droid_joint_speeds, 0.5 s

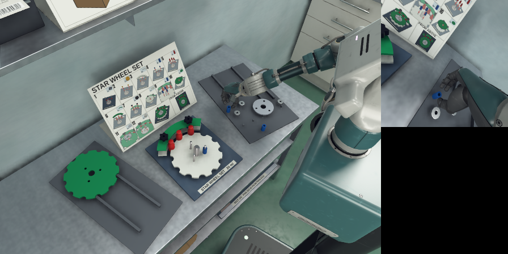R joints 29 78 -67 105 22 -42 81, 448 -398 832, -1 -1 -100, 94 -34 0, 23, tips 15 28 124, 24 66 126, 6 66 125, -10 40 66, -21 39 59. Torso joints 781. Base. Camera 147 420 1812, 31 -51 -80, -85 -53 1

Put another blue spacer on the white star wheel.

[0.04, -0.07, -0.12, -0.10, -0.15, 0.06, 0.13, 0.75, 0.000, 0.000, 0.000, 0.000, 0.000, 0.000, 0.000, 0.000, 0.000, 0.000, 0.000, 0.000, 0.000, 0.000, 0.000, 0.001, 0.000, 0.000, 0.000]
